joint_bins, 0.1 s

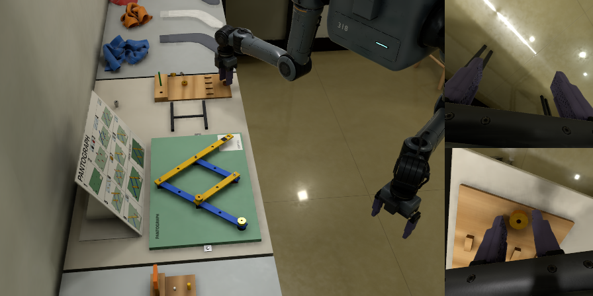R joints 0 0 92 89 -18 -89 -69, 45 -637 36, 0 0 -100, 9 100 0, 36. L joints -31 -3 9 130 14 -99 -23, 242 308 128, 0 0 -100, 0 100 0, 94. Torso joints 536. Base. Camera 1176 670 1220, -48 -56 -67, -76 65 0

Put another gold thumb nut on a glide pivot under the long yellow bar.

128 128 128 126 128 131 129 98 128 128 128 128 128 128 128 255 128 128 128 128
